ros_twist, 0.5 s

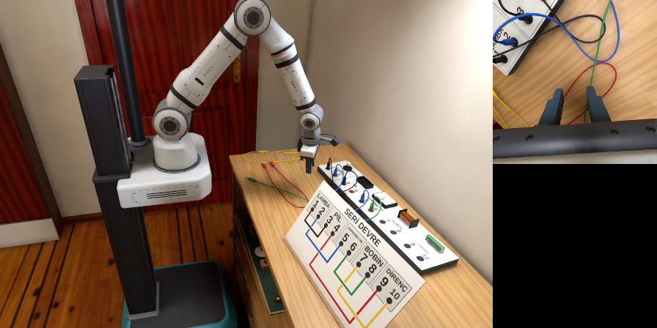R 546 -38 147, 15 14 -98, -54 -81 -20, 32. Base. Camera 85 -1037 817, 18 83 -53, 98 -20 2

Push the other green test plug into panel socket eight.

twist: {linear: {x: -0.192, y: 0.162, z: -0.006}, angular: {x: 0.46, y: 0.76, z: -0.01}}
gripper: {position: 0.032}
cmd_vel: {linear: {x: 0.000, y: 0.000}, angular: {z: 0.000}}
